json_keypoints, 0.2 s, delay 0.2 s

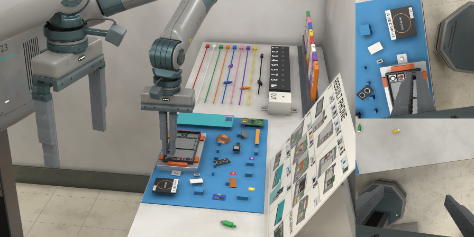R 523 -324 314, 0 0 -100, 0 -100 0, 128. L 465 135 51, 0 0 -100, -96 -28 0, 8. Base. Camera 1047 -1011 768, -39 81 -44, 90 43 -1
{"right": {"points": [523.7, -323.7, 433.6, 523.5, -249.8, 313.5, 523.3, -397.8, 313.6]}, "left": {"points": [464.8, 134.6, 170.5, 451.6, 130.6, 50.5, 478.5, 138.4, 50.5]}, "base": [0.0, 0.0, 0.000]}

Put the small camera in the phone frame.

{"left": {"points": [463.6, 134.4, 166.8, 450.9, 130.8, 46.8, 475.4, 137.8, 46.7]}}
